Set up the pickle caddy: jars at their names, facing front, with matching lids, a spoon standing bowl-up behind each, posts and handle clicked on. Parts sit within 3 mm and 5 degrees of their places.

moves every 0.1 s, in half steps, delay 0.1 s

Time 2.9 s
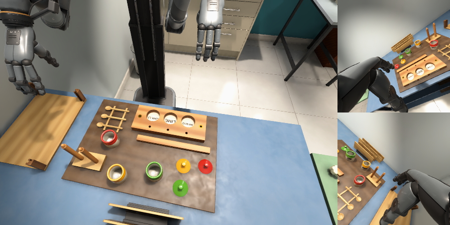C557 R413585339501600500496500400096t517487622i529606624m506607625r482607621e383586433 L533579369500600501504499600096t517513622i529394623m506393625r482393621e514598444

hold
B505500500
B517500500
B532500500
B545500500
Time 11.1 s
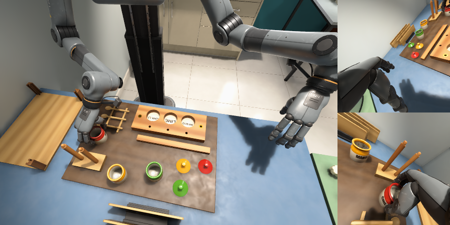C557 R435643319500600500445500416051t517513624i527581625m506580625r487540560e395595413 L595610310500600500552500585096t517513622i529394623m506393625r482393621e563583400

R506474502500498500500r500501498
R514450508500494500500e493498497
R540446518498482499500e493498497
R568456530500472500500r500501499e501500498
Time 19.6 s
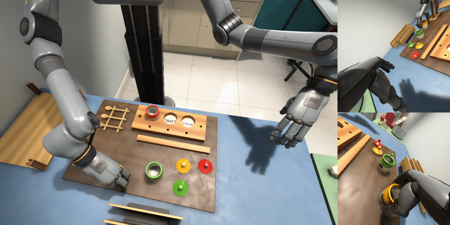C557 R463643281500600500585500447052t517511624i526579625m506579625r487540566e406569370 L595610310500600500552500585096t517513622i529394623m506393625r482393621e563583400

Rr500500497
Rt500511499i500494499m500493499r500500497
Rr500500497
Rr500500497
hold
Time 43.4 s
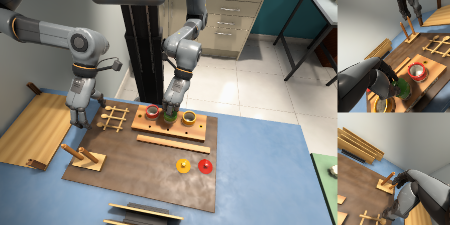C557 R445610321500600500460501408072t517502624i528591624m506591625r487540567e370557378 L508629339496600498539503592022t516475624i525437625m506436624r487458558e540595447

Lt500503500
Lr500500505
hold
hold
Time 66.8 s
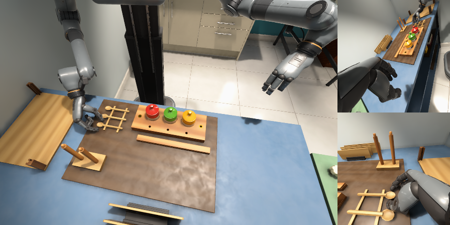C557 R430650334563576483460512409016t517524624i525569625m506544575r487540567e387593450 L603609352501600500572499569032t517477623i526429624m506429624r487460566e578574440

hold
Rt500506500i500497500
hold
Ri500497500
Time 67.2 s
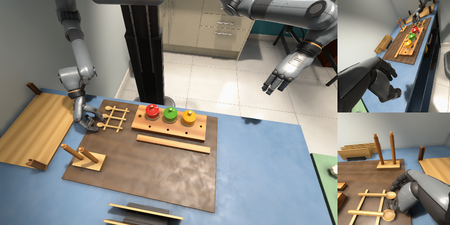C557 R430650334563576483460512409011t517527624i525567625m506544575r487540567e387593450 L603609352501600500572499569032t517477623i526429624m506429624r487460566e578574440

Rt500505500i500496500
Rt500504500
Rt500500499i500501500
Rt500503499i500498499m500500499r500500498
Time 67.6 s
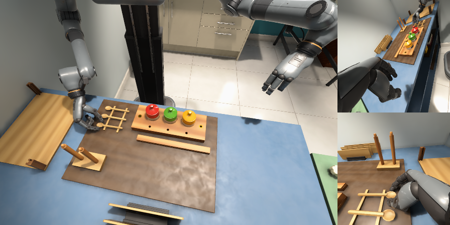C557 R430650334563576483460512409008t517530624i525565625m506544575r487540567e387593450 L603609352501600500572499569032t517477623i526429624m506429624r487460566e578574440

Ri500497499m500500497r500500497
hold
Rm500500497r500500497
Rt501503499m500500497
Rm500500497r500501498
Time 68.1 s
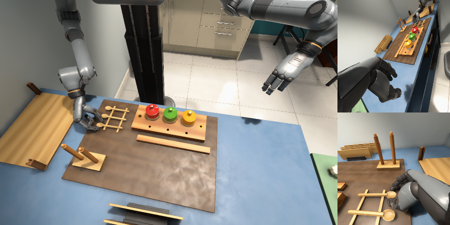C557 R430650334563576483460512409007t517530623i525565625m506544572r487540563e387593450 L603609352501600500572499569032t517477623i526429624m506429624r487460566e578574440

Rr500501498
R500486500
R502458501
R509428499498496504500e475490498
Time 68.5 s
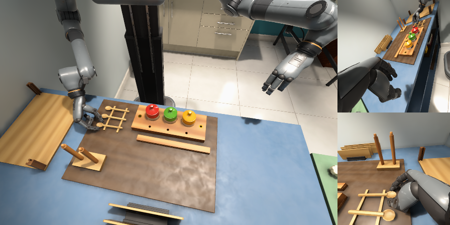C557 R430647334563576483460512409007t517530623i525565625m506544569r487541561e386592451 L603609352501600500572499569032t517477623i526429624m506429624r487460566e578574440

R523408496500488511500e468490483
R540404492501482518500e473496461
R558408489500474526500
R572418488500468532500
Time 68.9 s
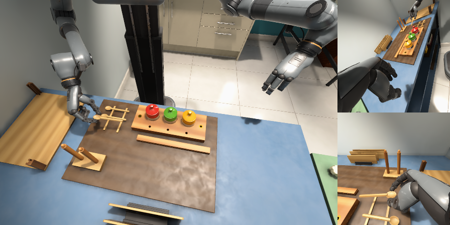C557 R436629334556582489468509406007t517530623i525565625m506544569r487541561e380592443 L603609352501600500572499569032t517477623i526429624m506429624r487460566e578574440

R581428487498464536500
R585442487495462539500
R587450488492460540500t500503499i500496499
R589458489491460537500m500500499
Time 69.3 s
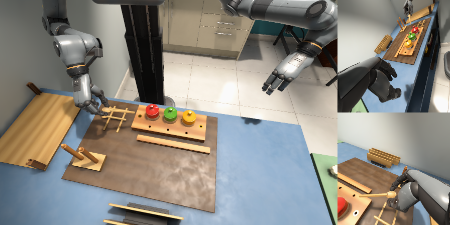C557 R453614331532595498494500400007t517530623i525565625m506544569r487541561e382592421 L603609352501600500572499569032t517477623i526429624m506429624r487460566e578574440

R591464489489460537500
R590470491489460539500t501503500i500497500
R590472491487460538500e549474401
R588476490484460534500e549470410
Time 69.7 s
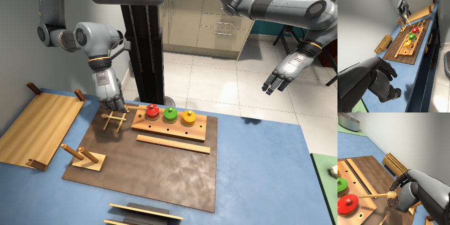C557 R471607329504600496524495403007t517530623i525565625m506544568r487541561e392589398 L603609352501600500572499569032t517477623i526429624m506429624r487460566e578574440

R585478492481462531500e550470425
R586480496475462529500t501504499i500496498
R586482496471460525500
R584486495468460521500
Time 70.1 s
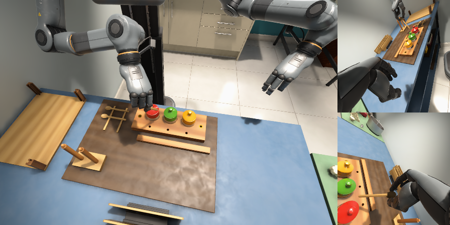C557 R489603327483596478553490416007t517530623i525564625m506544568r487541561e402582384 L603609352501600500572499569032t517477623i526429624m506429624r487460566e578575440

R583488497466460519500
R581494496466460519500
R580500494465460518500e534470469
R580512496465460516500e532472474
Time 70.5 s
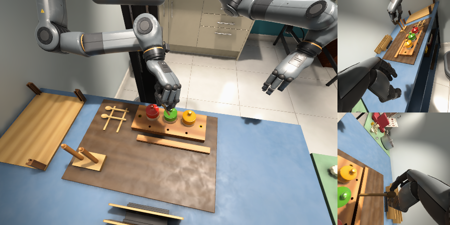C557 R507600324479584449577482439007t517530623i525564624m506544568r487541561e411576376 L603609352501600500572499569032t517477623i526429624m506429624r487460566e578574440

R578528495465460512500e531480482
R564542496470466510500
R544554498479476504500
R524552499489486500500
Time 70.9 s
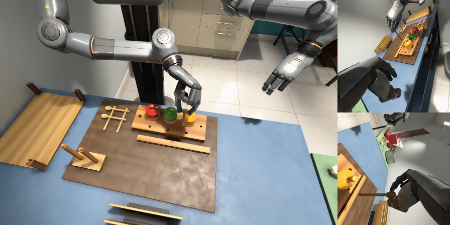C557 R523606322487567427592480466007t517530623i525564624m506544568r487541561e417574374 L603609352501600500572499569032t517477623i526429624m506429624r487460566e578574440

R507542499496494498500
R500524500
R500510500
hold
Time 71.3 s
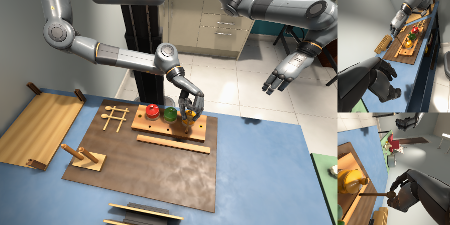C557 R525614322490564424593478470007t517530623i525564624m506544568r487541561e418575375 L603609352501600500572499569032t517477623i526429624m506429624r487460566e578574440

hold
R499500502500500500500
hold
hold
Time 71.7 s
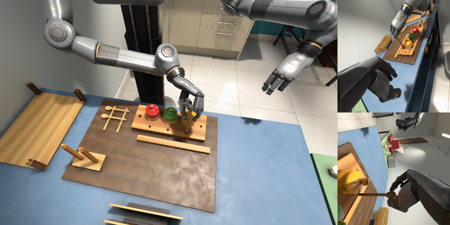C557 R525614322491564424593478470007t517530623i525564624m506544568r487541561e418575375 L603609352501600500572499569032t517477623i526429624m506429624r487460566e578574440

R499504502
R498510504501498498500
R500510506
R498506504501498498500
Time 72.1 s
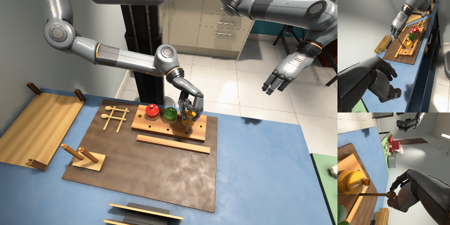C557 R525616323492564424593478471007t517530623i525564624m506544568r487541561e418576376 L603609352501600500572499569032t517477623i526429624m506429624r487460566e578574440

R499504502
hold
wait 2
R501498503
R501500503498500499500
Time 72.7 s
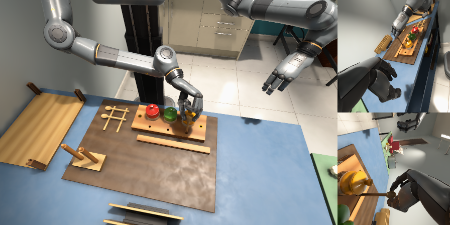C557 R525616323493565424593477472007t517530623i525564624m506544568r487541561e417576376 L603609352501600500572499569032t517477623i526429624m506429624r487460566e578574440

R499504502
R500508500
R500512500
R500516500
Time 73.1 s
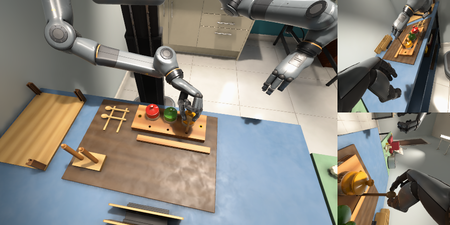C557 R525617323493564424593477472007t517530623i525564624m506544568r487541561e418577377 L603609352501600500572499569032t517477623i526429624m506429624r487460566e578574440

R498518499
R498518499e501498498
R499514497
R499510497
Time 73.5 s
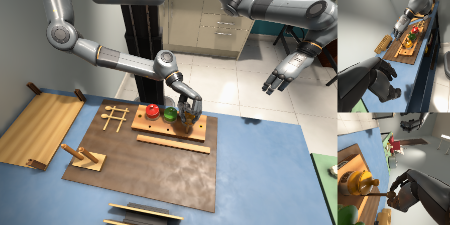C557 R525621323493564424593477472007t517530623i525564624m506544568r487541561e419577377 L603609352501600500572499569032t517477623i526429624m506429624r487460566e578574440

R500506500
R500504500
hold
hold
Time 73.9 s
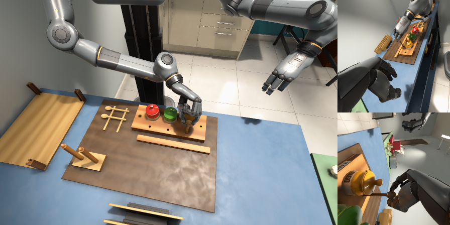C557 R525622323493564423593477472007t517530623i525564624m506544568r487541561e419577377 L603609352501600500572499569032t517477623i526429624m506429624r487460566e578574440

hold
Rt500502500i500498500
Rt501500500i500499500
Rt500499500i500501500
Rt500498500i500502500
Rt500498500i500503500
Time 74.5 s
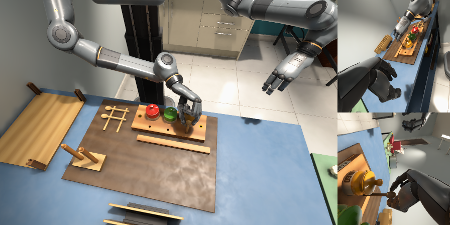C557 R525622323493564424593477472009t517529624i525566624m506544568r487541561e419577377 L603609352501600500572499569032t517477623i526429624m506429624r487460566e578574440

Rt500497500i500503500
Rt500494500i500504500m500500503r500499502
Rt500494500m500500504r500499504
Rm500500505r500499504
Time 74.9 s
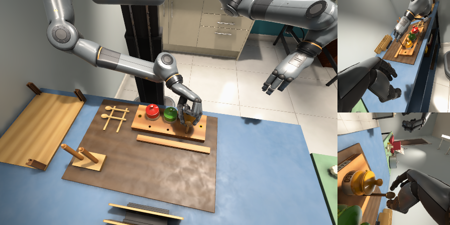C557 R525622323493564424593477472016t517524624i526570624m506544570r487540563e419577377 L603609352501600500572499569032t517477623i526429624m506429624r487460566e578574440

Rm500500504r500500503
Rr500500502
hold
Rm500500501
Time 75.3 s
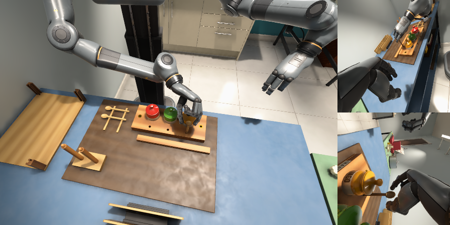C557 R525622323493564424593477472019t517522624i526570624m506544574r487540566e419577377 L603609352501600500572499569032t517477623i526429624m506429624r487460566e578574440

hold
hold
R501476518
R498452532
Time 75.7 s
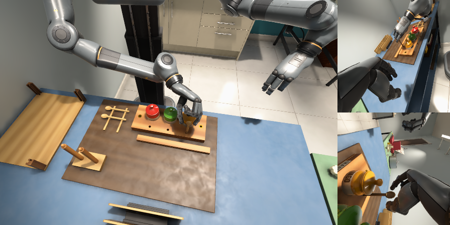C557 R525621324493564424593477472019t517522624i526570624m506544575r487540566e418577377 L603609352501600500572499569032t517477623i526429624m506429624r487460566e578574440

R475450529512512498500
R449462518524524495500
R430486513532534491500e464516515
R417506512536540491500e461522523
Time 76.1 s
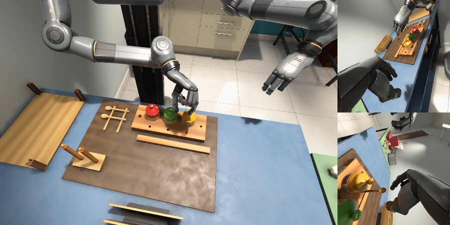C557 R516613330485575436587478455019t517522624i526571624m506544575r487540566e412579379 L603609352500600500572499569032t517477623i526429624m506429624r487460566e578574440

R413518512538542487500e457526532
R413520512537540483500
R411522511536542480500
R409522513532542479500
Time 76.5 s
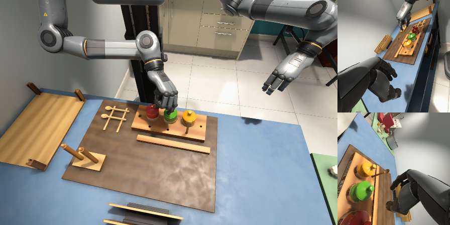C557 R497618333481592465566485426019t517522624i526571624m506544575r487540566e401585387 L603609352500600500572499569032t517477623i526429624m506429624r487460566e578574440

R409522513531540476500
R409524513528540473500
R409524513525542469500e437514565
R409522513524542469500e437508571
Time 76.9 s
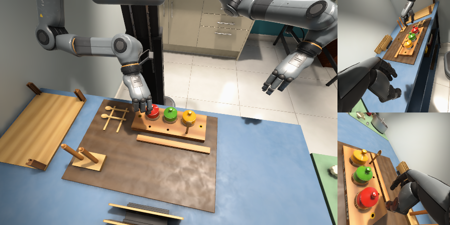C557 R480622336492599487542492410019t517522624i526571624m506544575r487540566e392589398 L603609352500600500572499569032t517477623i526429624m506429624r487460566e578574440

R408522514522540468500e436504582
R407524516518540466500e440498590
R407526516515540463500
R405526515513540462500
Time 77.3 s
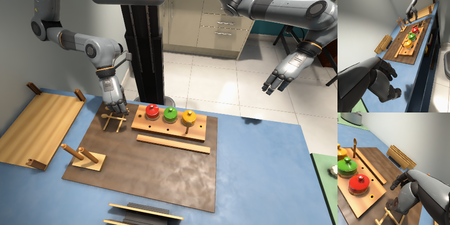C557 R459628341521598502508500400019t517522624i526571624m506544575r487540566e375589421 L603609352500600500572499569032t517477623i526429624m506429624r487460566e578574440

R404526517509540463500
R408526519505540461500
R409530521501540461500
R412534520498538462500
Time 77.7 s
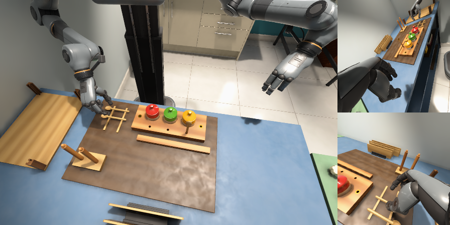C557 R442632344545589497482506402019t517522624i526571624m506544575r487540566e369585438 L603609352500600500572499569032t517477623i526429624m506429624r487460566e578574440

R426538517498532469500
R443540513497526475500
R467534508498516484500
R486526503499508493500
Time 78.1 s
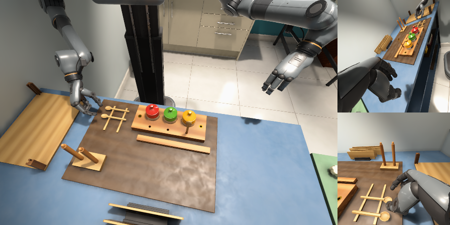C557 R427641347562576483462511408019t517522624i526571624m506544575r487540566e372582459 L603609352501600500572499569032t517477623i526429624m506429624r487460566e578574440

R496516500
hold
hold
R500500500
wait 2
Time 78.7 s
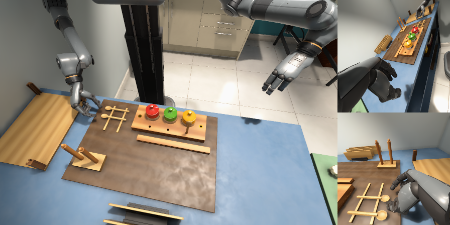C557 R426643347563576482461510408019t517522624i526571624m506544575r487540566e373582459 L603609352501600500572499569032t517477623i526429624m506429624r487460566e578574440

R501514498
R502526496502500501500
R504530495
R509528495
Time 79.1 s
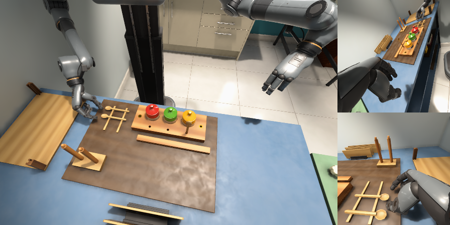C557 R427647347562576483461511408019t517522624i526571624m506544575r487540566e375584458 L603609352501600500572499569032t517477623i526429624m506429624r487460566e578574440

R517518496500502500500
R523508496e517514494
R523502496e511508494
R517500496e509506495
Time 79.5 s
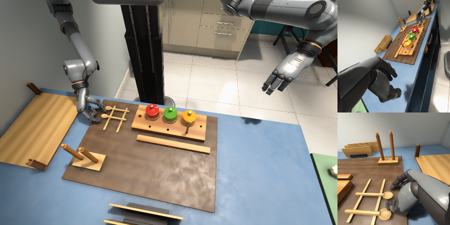C557 R430650346562576482461511409019t517522624i526571624m506544575r487540566e378586457 L603609352501600500572499569032t517477623i526429624m506429624r487460566e578575440

Re505504498
hold
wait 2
Rt500505500i500497501
hold
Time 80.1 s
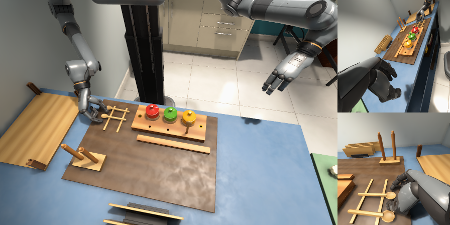C557 R432650345562576482461511409019t517522624i526570624m506544575r487540566e379587457 L603609352501600500572499569032t517477623i526429624m506429624r487460566e578575440

Rt500505500i500496500
Rt500505500i499494500
Rt500504500i500494500
Rt500504500i500495500
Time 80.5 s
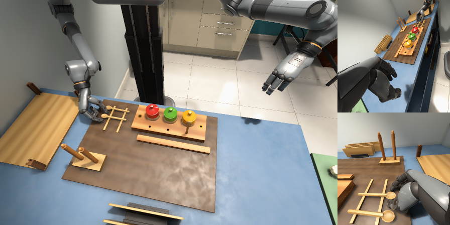C557 R432650345562576482461511409011t517527624i525566625m506544575r487540566e379587457 L603609352501600500572499569032t517477623i526429624m506429624r487460566e578574440

Rt500500499i500498499
Rt500504499i499495498m500500498r500500499
Rm500500497r500500497
Ri500496499
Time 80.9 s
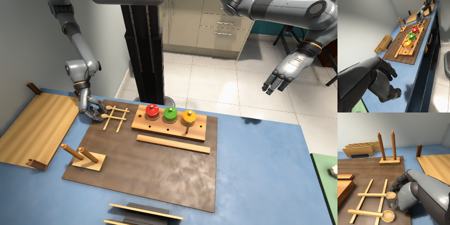C557 R432650345562576482461511409008t517528623i525563625m506544574r487540566e379587457 L603609352501600500572499569032t517477623i526429624m506429624r487460566e578574440

Rm500500497r500500497
Rm500500497r500501498
Rr500501498
R502484501
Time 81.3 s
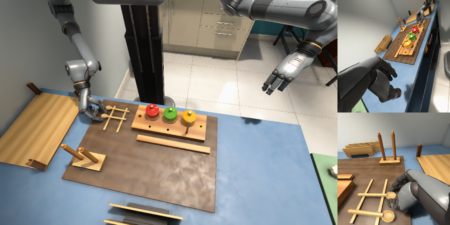C557 R432650345562576482461511409008t517528624i525563625m506544570r487541562e379587457 L603609352501600500572499569032t517477623i526429624m506429624r487460566e578574440

R502456501
R505426498501496503500
R513404494501492507500
R523398490501488513500
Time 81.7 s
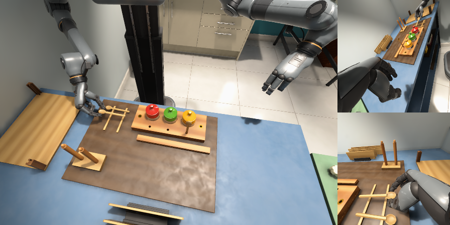C557 R433635345561578484463511408008t516529624i525563625m506544570r487541561e373584456 L603609352501600500572499569032t517477623i526429624m506429624r487460566e578574440

R536398486501480520500
R550404484499472528500e464496408
R561414482499466534500
R567428480498462538500
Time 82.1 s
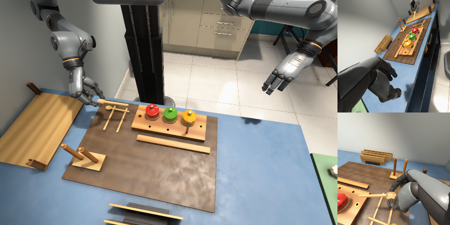C557 R443615342546588494479505402008t516529624i525563625m506544570r487541561e367584438 L603609352501600500572499569032t517477623i526429624m506429624r487460566e578575440

R571440479495460539500t502505499m500500499
R573452480492458540500r500500499
R574462483491458539500
R573470484489460539500m500500499
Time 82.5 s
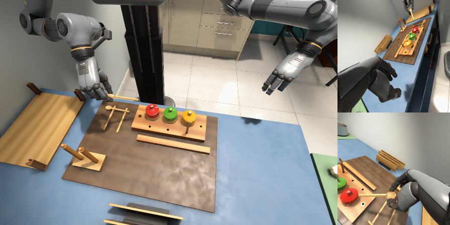C557 R457605338518598499510498401008t517529624i525563625m506544569r487541561e372584410 L603609352501600500572499569032t517477623i526429624m506429624r487460566e578575440

R571476484489460539500
R571482484485460537500t501504499
R571486484478460532500e545472421
R571488486473462528500
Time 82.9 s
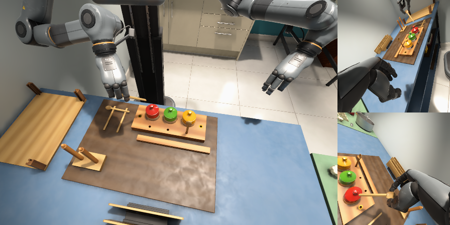C557 R472601334492599489540493409008t517529623i525563625m506544568r487541561e383580390 L603609352501600500572499569032t517477623i526429624m506429624r487460566e578574440

R569490489471460525500
R569494489469460524500
R567498488468460521500
R565504488466460519500
